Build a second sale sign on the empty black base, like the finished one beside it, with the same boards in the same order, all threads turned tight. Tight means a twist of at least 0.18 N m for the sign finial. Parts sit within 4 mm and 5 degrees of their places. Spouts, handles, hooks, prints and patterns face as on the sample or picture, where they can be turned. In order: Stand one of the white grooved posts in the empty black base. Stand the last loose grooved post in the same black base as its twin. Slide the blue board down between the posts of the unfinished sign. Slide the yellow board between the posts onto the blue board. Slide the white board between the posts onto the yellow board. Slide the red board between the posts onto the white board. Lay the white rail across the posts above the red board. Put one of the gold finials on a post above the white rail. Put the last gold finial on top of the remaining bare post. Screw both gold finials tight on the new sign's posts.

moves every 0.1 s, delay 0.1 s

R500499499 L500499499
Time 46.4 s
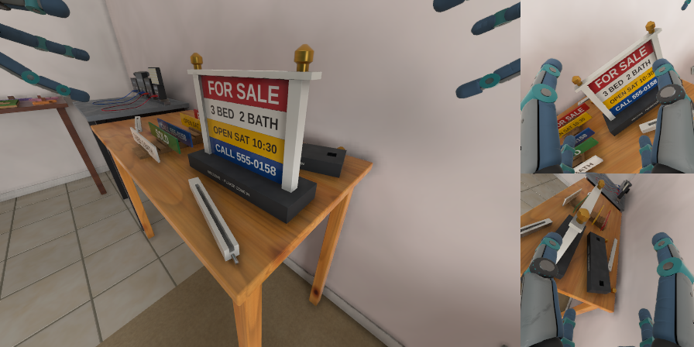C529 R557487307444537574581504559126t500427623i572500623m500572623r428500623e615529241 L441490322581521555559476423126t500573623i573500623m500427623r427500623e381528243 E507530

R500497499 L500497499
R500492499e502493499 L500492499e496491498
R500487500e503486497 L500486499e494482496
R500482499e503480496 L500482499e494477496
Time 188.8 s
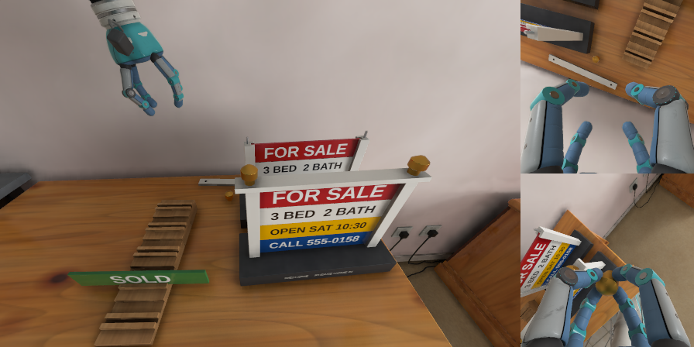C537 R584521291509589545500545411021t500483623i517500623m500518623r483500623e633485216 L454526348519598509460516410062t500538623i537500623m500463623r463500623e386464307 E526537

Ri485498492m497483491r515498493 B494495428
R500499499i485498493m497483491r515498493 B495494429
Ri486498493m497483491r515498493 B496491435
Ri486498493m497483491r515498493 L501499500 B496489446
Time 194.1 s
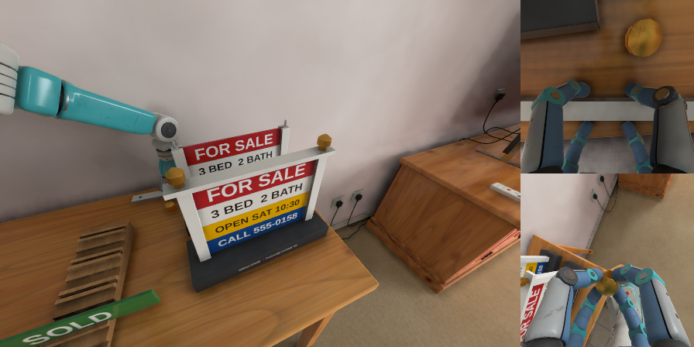C537 R584521291509589544500545411021t500483623i517500623m500518623r483500623e632485218 L438601364500600499456499410057t500535623i535500623m500465623r465500623e411507310 E526537

Ri486498493m497484492r516498492 Lt500495500i495500500m500505500r505500500
Ri486498493m497484492r516498492 Lt500495500i495500500m500505500
Ri486498493m497484492r515498492 Lt500495500i495500500m500505500r504500500
Ri485498493m497484492r516498492 Lt500495500i495500500m500505500r504500500
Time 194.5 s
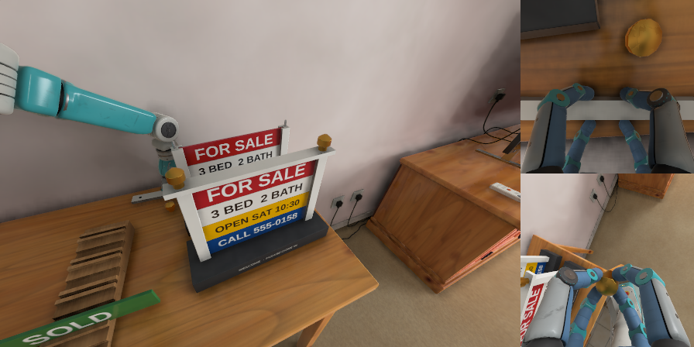C537 R584521291509589544500545411021t500483623i517500623m500518623r483500623e632485218 L438601364500600499456499410044t500528623i529500623m500471623r470500623e411507310 E526537

Ri485498493m497484492r515498493 Lt500495500i495500500m500501500r504500500
Ri485498493m497484492r515498493 Lt500499499i497500499m500503499r502500499
Ri485498493m497484492r515498493 Lt500494498i490500496m500511496r509500497
Ri485498493m497484492r515498492 Lt500489496i483500493m500519493r517500494
Ri485498493m497484492r515498492 Lt500486494i480500491m500521491r520500492
Ri485498492m497484492r515498492 L500495500i481500492
Ri485498493m497484493r515498493 L499489500t500488495r518500493
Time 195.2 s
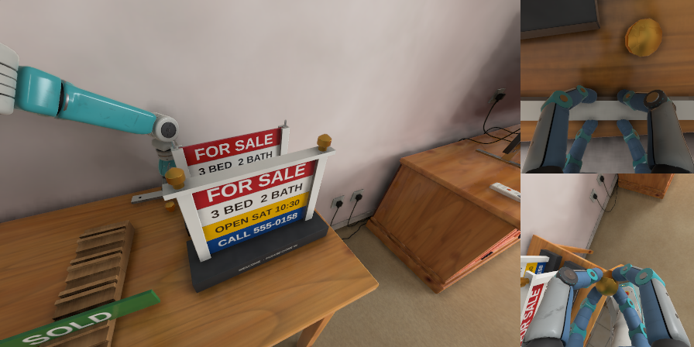C537 R584521291509589544500545411021t500483623i517500623m500518623r483500623e632485218 L438601364500600499456499410038t500525623i526500623m500474623r473500622e412507310 E526537

Ri485498493m497484493r515498493 L497480497m500519492
Ri485498493m497484492r515498493 L494471492
Ri485498493m497484492r515498493 L492460489e469470499
Ri485498493m497484492r515498493 L493451487e468464498
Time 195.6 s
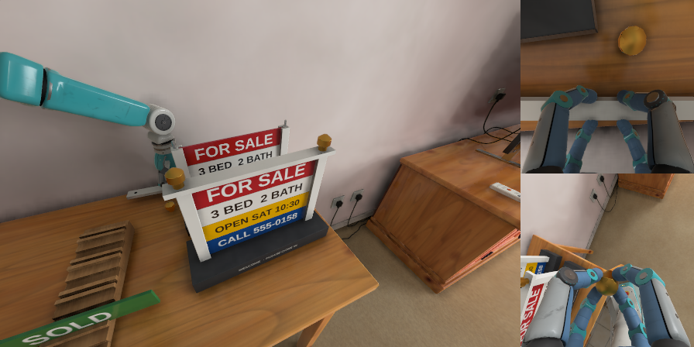C537 R584521291509589544500545410021t500483623i517500623m500518623r483500623e632485218 L437593363500600500456500410038t500525622i525500623m500474623r473500622e405502310 E526537

Ri485498493m497484492r515498493 L497447487500499499500e471463496
Ri485498493m497484492r515498493 L500446487500498499500
Ri485498493m497484492r515498493 L505446488500498500500
Ri485498493m497484492r515498493 L511447488499498500500
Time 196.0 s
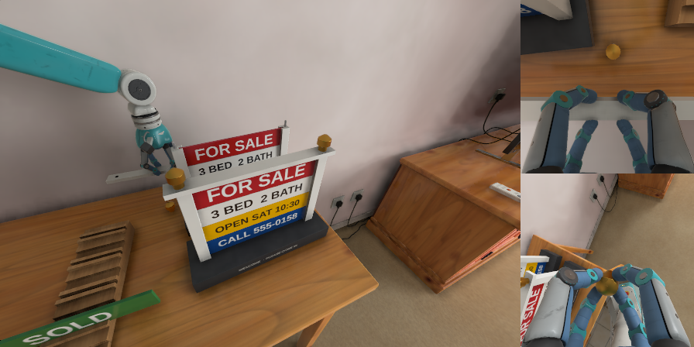C537 R584521291509589544500545410021t500483623i517500623m500518623r483500623e632485218 L436569357500600500457501410038t500525622i525500623m500474623r473500622e391483308 E526537

Ri485498493m497484492r515498493 L517449490499498500500
Ri485498492m497484491r515498492 L522450491500498500500
Ri485498492m497484491r515498492 L528454493500498500500
Ri485498493m497484492r515498493 L534458493500498500500
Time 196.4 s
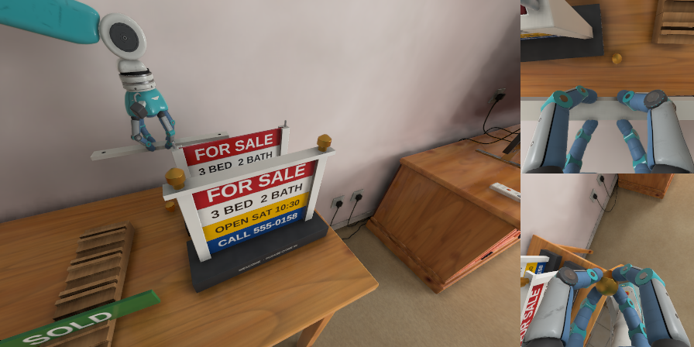C537 R584521291509589544500545410021t500483623i517500623m500518623r483500623e632485218 L444548353500600500460500408038t500525622i525500623m500474623r473500622e390474309 E526537

Ri485498493m497484492r515498493 L540464494500498500500
Ri485498493m497484492r515498493 L545470495500498500500e526496517
Ri485498493m497484492r515498493 L549477495e532498519
Ri485498493m497484492r515498493 L551485495500498500500
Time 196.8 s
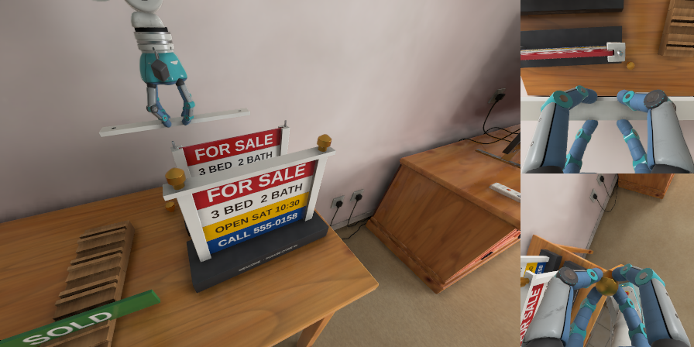C537 R584521291509589544500545411021t500483623i517500623m500518623r483500623e632485218 L459535351500600500463500407038t500525622i525500623m500474623r473500622e397472314 E526537

Ri485498493m497484492r515498493 L549495495
Ri485498493m497484492r515498493 L545503495500498499500
Ri485498492m497484492r515498492 L534509495
Ri485498492m497484492r515498492 L519510496500499500500
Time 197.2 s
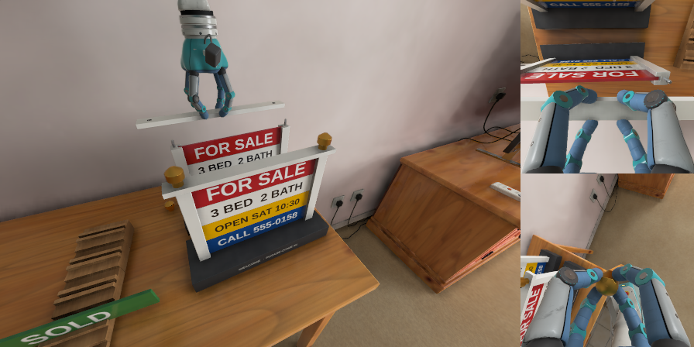C537 R584520291509589544500545411021t500483623i517500623m500518623r483500623e632485218 L480531349500600500465500406038t500525622i525500623m500474623r474500622e413474321 E526537

Ri485498493m497484492r515498493 L507507498
Ri485498493m497484492r515498493
Ri485498493m497484492r515498493
Ri485498493m497484492r515498493 L500499499
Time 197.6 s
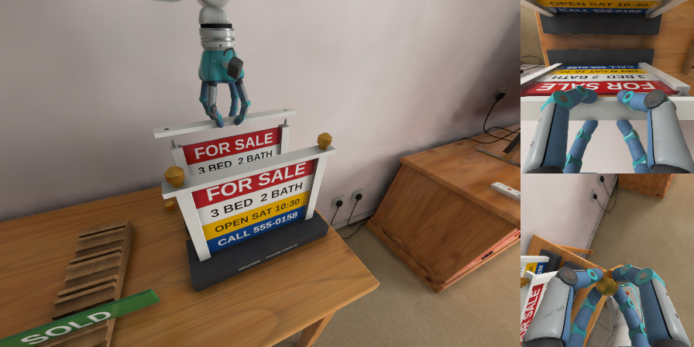C537 R584520291509589544500545411021t500483623i517500623m500518623r483500623e632485218 L486535348500600500466500406038t500525622i525500623m500474623r474500622e418477322 E526537

Ri485498492m497484492r515498493
Ri485498492m497484492r515498493 L501501499
Ri485498492m497484492r515498493 L502504500501499500500
Ri485498493m497484492r515498493 L503507500
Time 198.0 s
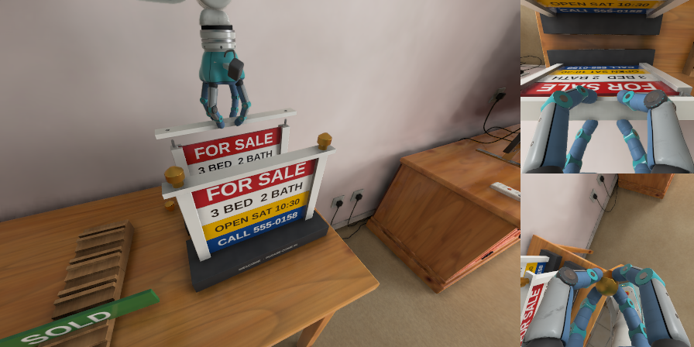C537 R584520291509589544500545411021t500483623i517500622m500518623r483500623e632485218 L486536348500600500466500406038t500525622i525500623m500474623r474500622e418478322 E526537

Ri485498493m497484492r515498493 L502507499
Ri485498493m497484492r515498493 L500507499500499500500
Ri485498493m497484492r515498493 L499507499
Ri485498493m497484492r515498493 L499506499
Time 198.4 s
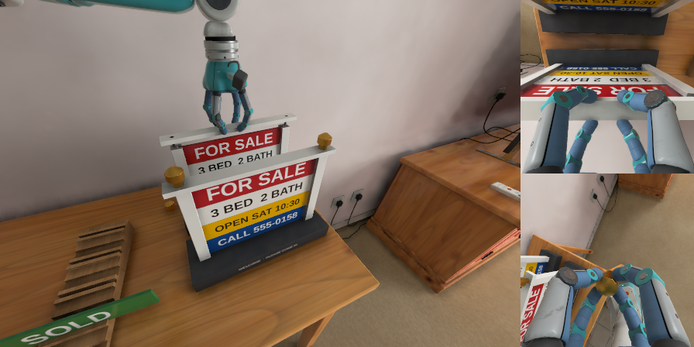C537 R584520291509589544500545410021t500483623i517500623m500518623r483500623e632485218 L487540348500600500468500405038t500525622i525500623m500474623r474500622e419480322 E526537

Ri485498492m497484492r515498492 L500505499
Ri485498492m497484492r515498493 L500504499
Ri485498492m497484492r515498493 L499504499
Ri485498493m497484492r515498493 L499502499
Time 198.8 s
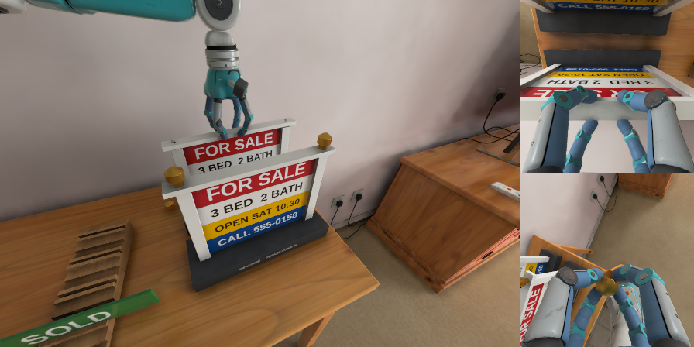C537 R584520291509589544500545410021t500483623i517500623m500518623r483500623e632485218 L487542348500600500467500405038t500525622i525500623m500474623r474500622e419481322 E526537

Ri485498493m497484492r515498493
Ri485498493m497484492r515498493 Li482499493r518499493
Ri485498492m497484492r515498493
Ri485498492m497484492r515498493 Li483499493r517499493
Ri485498492m497484492r515498493 Lt500494498i492499497m500509497r509499497
Ri485498493m497484492r515498493 Lt500501500i500500501m500500501r500500501
Ri485498493m497484492r515498493 Lt500502500i501500500m500498500r498500500
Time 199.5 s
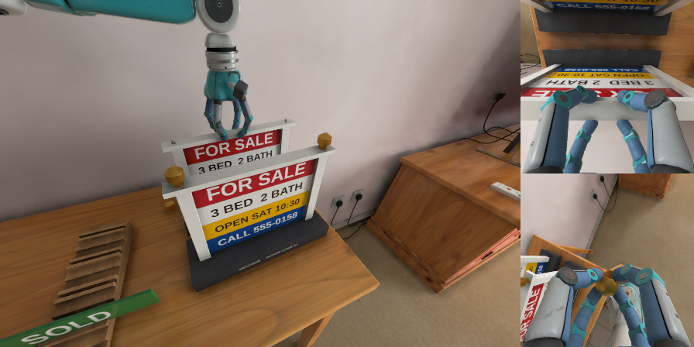C537 R584520291509589544500545411021t500483623i517500623m500518623r483500623e632485219 L487543348500600500467500405041t500527623i527500623m500472623r472500623e419481322 E526537

Ri485498493m497484492r515498493 Lt500502500i502500500m500498500r498500500
Ri485498492m497484492r515498492 L499499499t500503499i503500499m500497499r497500499
Ri485498492m497484492r515498492 Lt500508500i508500500m500493500r492500500
Ri485498492m497484492r515498493 Lt500508500i509500500m500492500r491500500
Ri485498492m497484492r515498493 Li506500500m500495500r495500500
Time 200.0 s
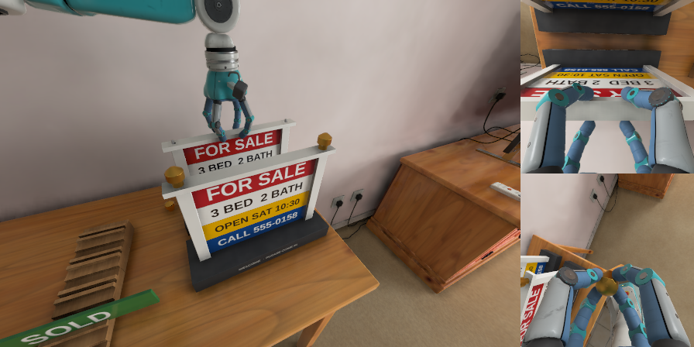C537 R584520291509589544500545410021t500483623i517500623m500518623r483500622e632485218 L487543348500600500467500405052t500533622i532500623m500467623r467500623e419481322 E526537

Ri485498493m497484492r515498493 Lr499500500
Ri485498493m497484492r515498493
Ri485498493m497484492r515498493
Ri485498492m497484492r515498493
Ri485498492m497484492r515498493
Ri485498492m497484492r515498493
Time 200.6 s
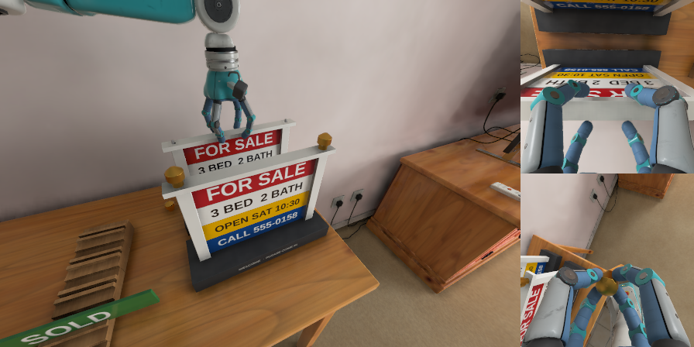C537 R584520291509589544500545411021t500483623i517500622m500518623r483500623e632485218 L487543348500600500467500405059t500536623i536500623m500464623r464500623e419481322 E526537

Ri485498493m497484492r515498493
Ri485499493m497484492r515498493 L500494500t500492500i496500500m500504500r504500500
Ri485499493m497484492r515499493 L500488500t500491500
Ri485499492m497484492r515499493 L492480501500501500500t500496500i496500500m500504500r504500500
Ri485499492m497484492r515499493 L481472503500502500500t500497500i496500500m500504500r504500500
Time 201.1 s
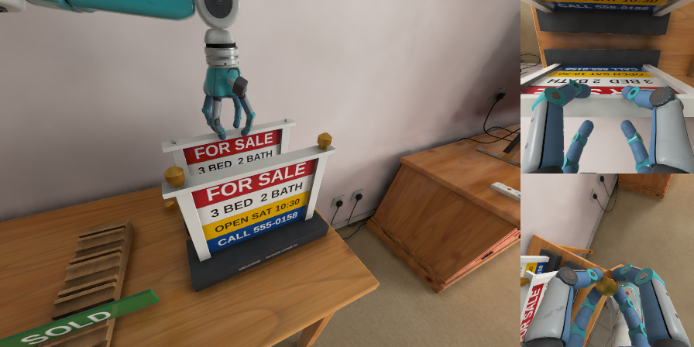C537 R584520291509589544500545410021t500483623i517500623m500518623r483500623e632485218 L486540348500600500467500406049t500529623i533500623m500467623r467500623e418479322 E526537

Ri485499492m497484492r515499493 L467475506500505500500i496500500m500504500r504500500
Ri485499493m497484492r515499493 L454488508500509499500i496500500m500504500r504500500
Ri485499493m497484492r515499493 L447502508499511498500i498500500m500502500r502500500e458489483
Ri485499493m497484492r515499493 L446511507499512498500t500495499i492500498m500508498r508500498
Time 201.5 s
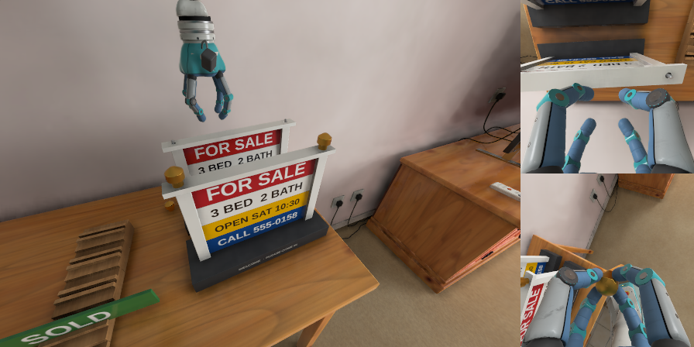C537 R584520291509589544500545411021t500483623i517500623m500518623r483500623e632485218 L474532351501600500460501408043t500528623i529500623m500471623r471500623e408474319 E526537

Ri485499492m497484492r515499493 L449519505500513499500t500499500i497500500m500503500r503500500
Ri485499492m497484492r515499493 L452526503500513499500t500494498i490500497m500510497r509500497
Ri485499492m497484492r515499493 L456532500500513498500t500502501i502500501m500498501r498500501
Ri485499493m497484493r515499493 L460537497500513498500
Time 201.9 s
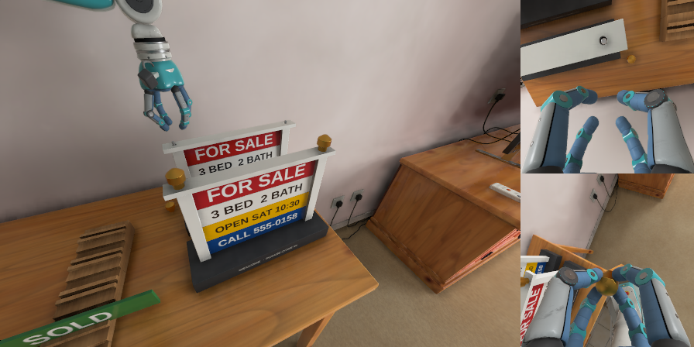C537 R584521291509589544500545411021t500483623i517500623m500518623r483500623e632485218 L452541354503600500444501417034t500524622i524500622m500477622r477500622e393474311 E526537

Ri485499493m497484492r515499493 L467542492500513499500r495500502
Ri485499493m497484492r515499493 L475545488500512499500
Ri485499493m497484492r515499493 L485548485501512498500
Ri485499492m497484492r515499493 L493550483501511498500
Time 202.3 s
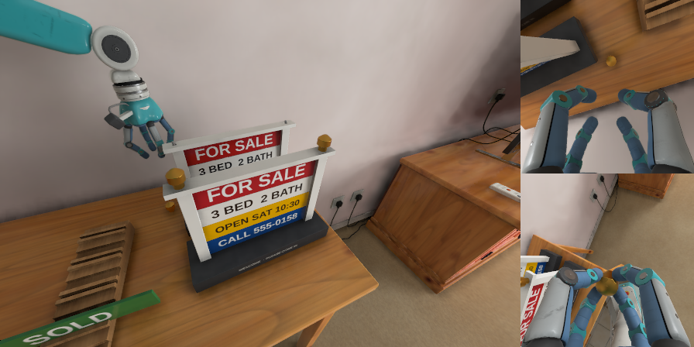C537 R584521291509589544500545411021t500483623i517500623m500518623r483500623e632485218 L436562350505600499428503431039t500527623i526500623m500474623r473500623e386481305 E526537

Ri485499492m497484492r515499493 L499549483500507499500e505524499
Ri485499492m497484492r515499493 L503545486500503500500e509524501
Ri485499493m497484492r515499493 L505535490
Ri485499493m497484492r515499493 L504523494
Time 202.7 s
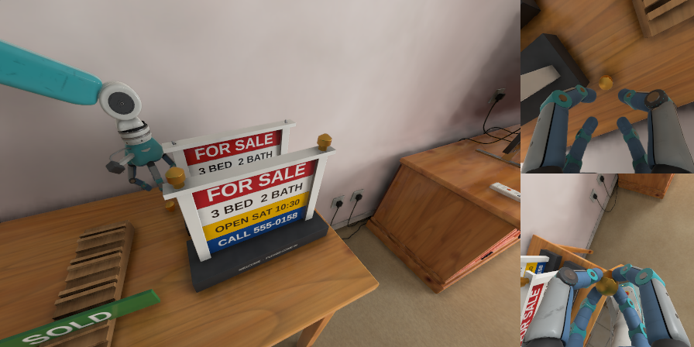C537 R584521291509589544500545410021t500483623i517500623m500518623r483500623e632485218 L436581345506600498422504438040t500527623i527500623m500474623r473500623e388488305 E526537

Ri485499493m497484492r515499493 L501512497
Ri485499493m497484492r515499493 L500504499
Ri485499492m497484492r515499493
Ri485499492m497484492r515499493
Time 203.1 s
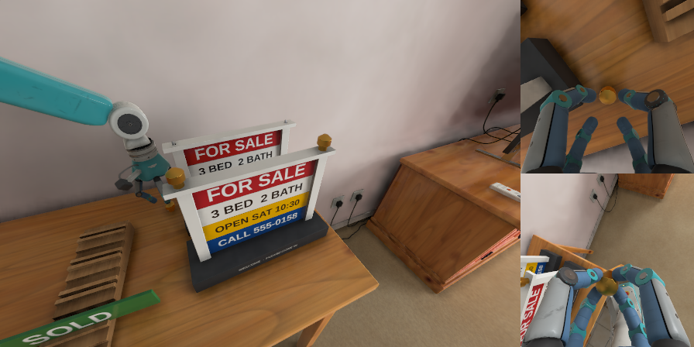C537 R584521291509589544500545411021t500483623i517500623m500518623r483500623e632485218 L437588343506600499422504438040t500527623i527500623m500474623r473500623e390493305 E526537

Ri485499492m497484492r515499493
Ri485499493m497484492r515499493 L500501500
Ri485499493m497484492r515499493 L500505500
Ri485499493m497484492r515499493 L500511500
Ri485499493m497484492r515499493 L500517501500501500500
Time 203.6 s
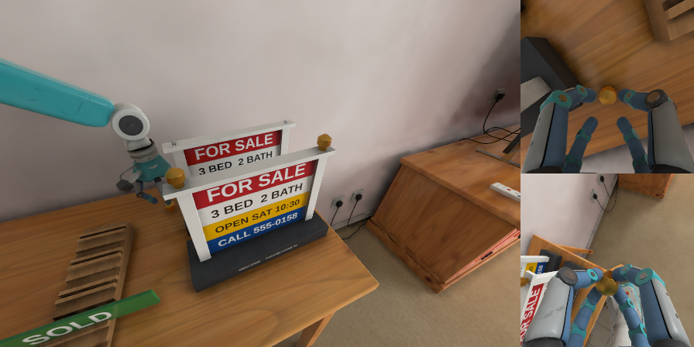C537 R584521291509589544500545411021t500483623i517500623m500518623r483500623e632485218 L437589344506600499422504438040t500527623i527500623m500474623r473500623e390494305 E526537

Ri485499492m497484492r515499493 L500517500
Ri485499492m497484492r515499493 L500513499
Ri485499492m497484492r515499493 L500509499
Ri485499493m497484492r515499493 L500506500
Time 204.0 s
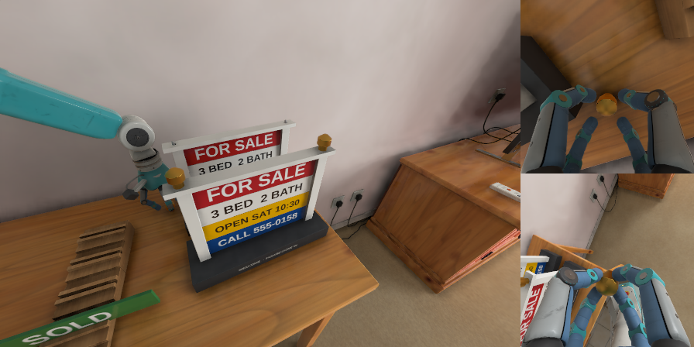C537 R584521291509589544500545411021t500483623i517500623m500518623r483500623e632485218 L437597344506600498421504438040t500527623i527500623m500474623r473500623e393499304 E526537

Ri485499493m497484492r515499493 L500502500
Ri485499493m497484492r515499493
Ri485499493m497484492r515499493
Ri485499492m497484492r515499493
Ri485499492m497484492r515499493 Lt500499500r501500500
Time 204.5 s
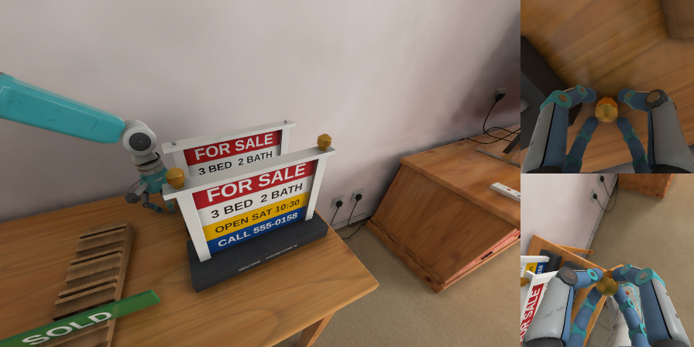C537 R584521291509589544500545411021t500483623i517500623m500518623r483500623e632485218 L437598344506600498421504439039t500526623i527500623m500474623r473500623e394500304 E526537

Rt499511494i485499492m497484492r515499493 Lt500495500i496500500m500504500r505500500
Ri485499493m497484492r515499493
Ri485499493m497484492r515499493 Lt500495500i496500500m500505500r505500500
Ri485499493m497484492r515499493 Lt500495500i496500500m500505500r505500500
Ri485499493m497484492r515499493 Lt500495500i496500500m500505500r505500500
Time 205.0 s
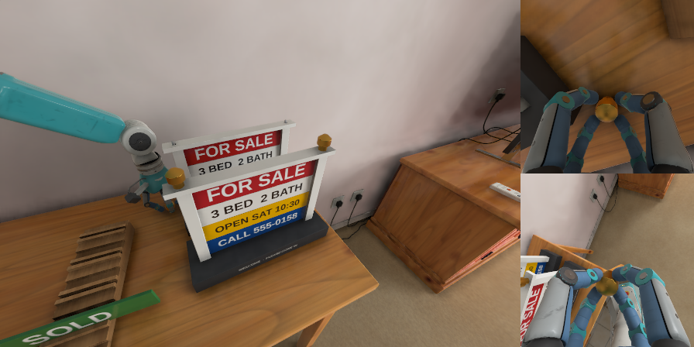C537 R584521291509589544500545411021t500483622i517500623m500518623r483500623e632485218 L437598344506600498421504438030t500521623i523500623m500478623r478500623e394500304 E526537

Ri485499493m497484492r515499493 Lt500495500i495500500m500505500r505500500
Ri485499493m497484492r515499493 Lt500495500i495500500m500505500r505500500
Ri485499493m497484492r515499493 Lt500501500i495500500m500500499r501500500
Ri485499493m497484492r515499493 Lt500496498i496500498m500506497r505500497
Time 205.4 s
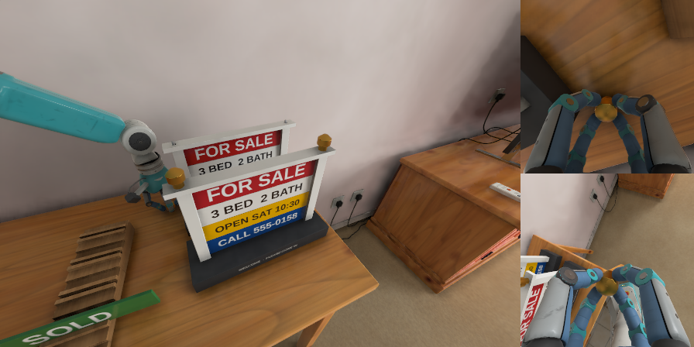C537 R584521291509589544500545411021t500483622i517500623m500518623r483500623e632485218 L437598344506600499421504438023t500517624i519500624m500481624r482500624e394500305 E526537

Ri485499493m497483492r515499493 Lt500491495i490500494m500512494r512500494
Rm497483492r515499493 Lt500487494i485500492m500518492r517500491
Rm497483492r515499493 Li485500492m500517492
Rm497484492r515499493 L500495499
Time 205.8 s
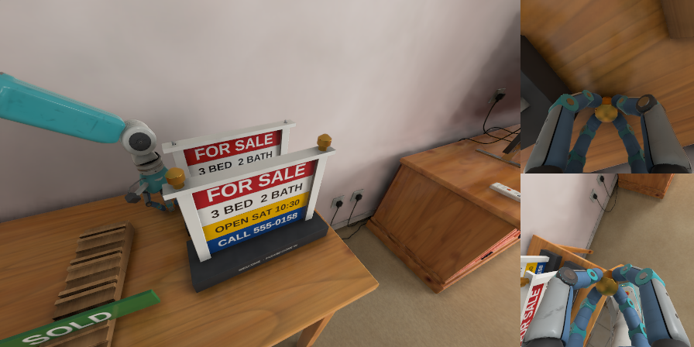C537 R584521291509589544500545411021t500483622i517500623m500518623r483500623e632485218 L437598344506600498421504438021t500516623i518500622m500482623r483500623e394500304 E526537

Rm497484492r515499493 L499489499
Rm497483492r515499493 L498482500500496500500
Rm497483492r515499493 L498478500500491500500
Rm497483492r515499493 L497474500500486500500
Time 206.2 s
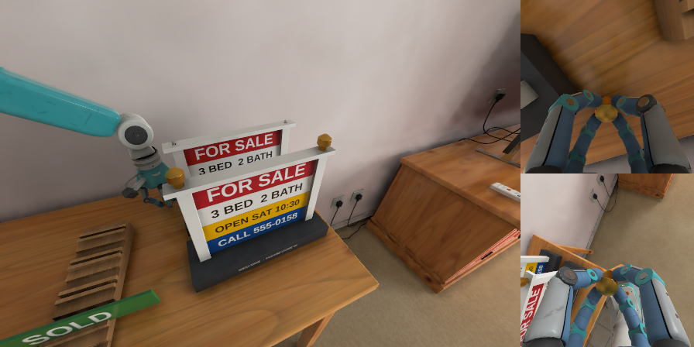C537 R584521291509589544500545411021t500483622i517500623m500518623r483500623e632485218 L437592344506600499425504434021t500516623i518500622m500482623r483500623e391496304 E526537

Rm497483492r515499493 L496469500500483500500
Rt499511495i485499492m497483491r515499493 L495466500499481500500
Rt499511495i485499492m497483491r515499493 L494466499499480500500
Ri485499492m497483491r515499493 L493466499499480500500
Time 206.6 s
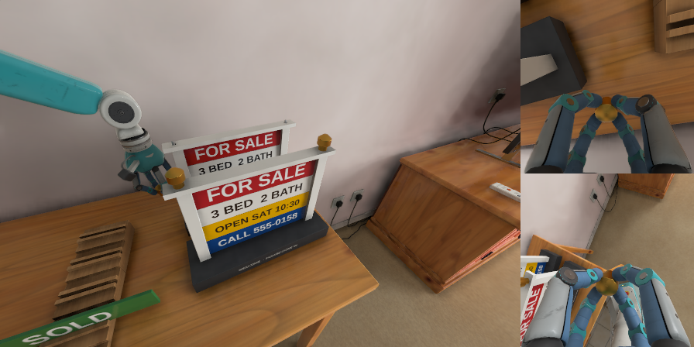C537 R584521291509589544500545411021t500483622i517500623m500518623r483500623e632485218 L435581344506600500443503418021t500516623i518500622m500482623r483500623e387490303 E526537

Rm497484492r515499493 L493466500499481500500e489476496
Ri485499493m497484492r515499493 L493466501499481500500e491475497
Ri485499493m497484492r515499493 L493466501500481500500
Ri485499493m497483492r515499493 L493466500500481501500
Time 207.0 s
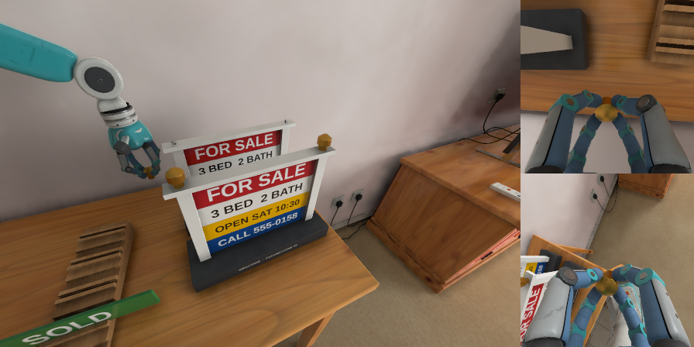C537 R584521291509589544500545410021t500483623i517500623m500518623r483500623e632485218 L432566344507600501469503405021t500516623i518500622m500482623r483500623e382479302 E526537

Rt499511494i485499492m497483491r515499493 L493466500499481501500
Rt499511494i485499492m497484491r515499493 L494466501499481500500
Rt499511494i485499492m497483491r515499493 L495466501499481500500
Ri485499493m497484492r515499493 L496465501499481501500
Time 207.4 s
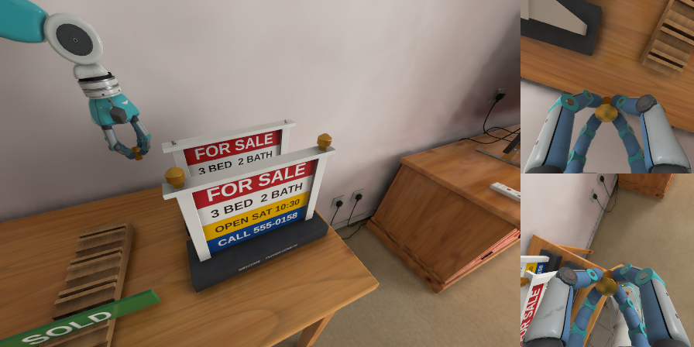C537 R584521291509589544500545411021t500483622i517500623m500518623r483500623e632485218 L429552345506600502498502400021t500516623i518500622m500482623r483500623e378470299 E526537

Rt499511495i485499493m497484492r515499493 L497465501499481501500
Rt499511495i485499493m497483492r515499493 L499466500500481501500
Rt499511495m497483492r515499493 L500466500500481501500
Rm497484492r515499493 L503466499499481501500
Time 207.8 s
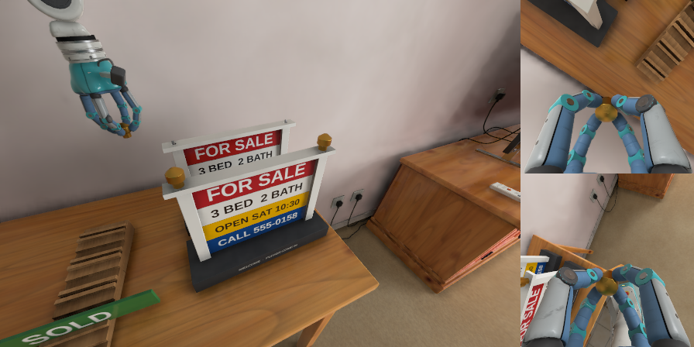C537 R584521291509589544500545411021t500483623i517500623m500518623r483500623e632485218 L429535345504600502530501404021t500516623i518500622m500482623r483500623e376461296 E526537

Ri485499492m497483491r515499493 L507466498499480501500
Ri485499492m497483491r515499493 L512469496499480501500
Rm497483491r515499493 L517472494499481501500
Ri485499493m497483492r515499493 L522477491500481501500
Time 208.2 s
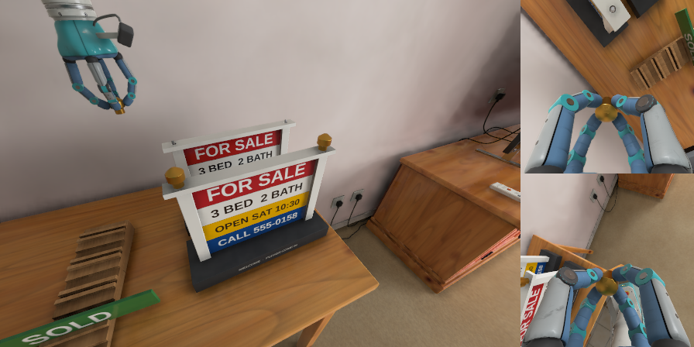C537 R584521291509589544500545411021t500483623i517500623m500518623r483500623e632485218 L432524344502600502553500415021t500516623i518500622m500482623r483500623e377458296 E526537

Ri485499493m497483492r515499493 L526484489500481501500
Ri485499493m497483492r515499493 L528490487499481501500
Rt499511494m497483491r515499493 L530496485499481501500
Rt499511494m497483491r515499493 L528501485499481501500
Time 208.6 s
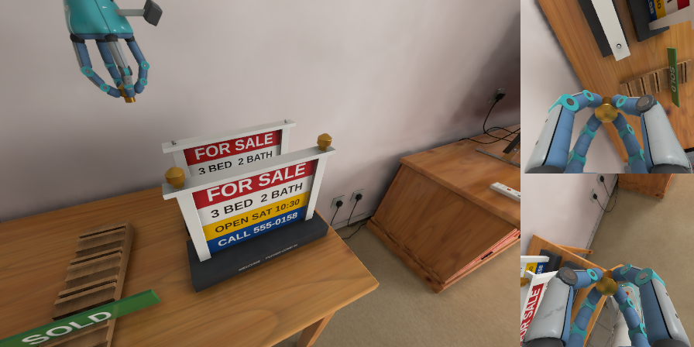C537 R584521291509589544500545411021t500483623i517500623m500518623r483500623e632485218 L444518339501600501575500433021t500516623i518500622m500482623r483500623e381459300 E526537

Rm497483491r515499493 L525506485500483500500e513508513
Rt499511495m497483491 L518507488500487500500e509505509
Rt499511495m497483491 L510506493500491500500
Rt499511495m497483491 L504503496500495500500
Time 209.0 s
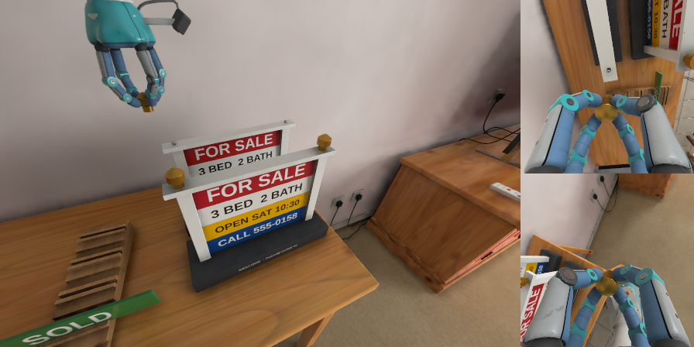C537 R584521291509589544500545411021t500483623i517500623m500518623r483500623e632485218 L454521334500600501588500453021t500516623i518500622m500482623r483500623e386463306 E526537

Rm497483491 L501501498500498500500
Rm497483491r515499493
Rm497483491r515499493
Rt499511494m497483491r515499493
Rt499511494m497483491r515499493
